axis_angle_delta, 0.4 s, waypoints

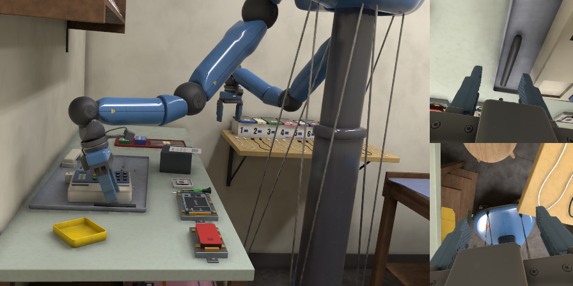R 567 -65 136, 0 0 -100, 0 -100 0, 94. L 11 708 52, -15 -31 -94, 89 -45 1, 53. Base. Camera -1040 1137 441, 80 -57 -21, -56 -82 8

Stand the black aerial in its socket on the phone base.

right position: 0.0 -0.1 0.0
left position: 0.0 0.0 -0.9; rotation: 0.08 0.91 -0.41 0.6; gripper: 3.7
base: 0.0 0.0 0.0
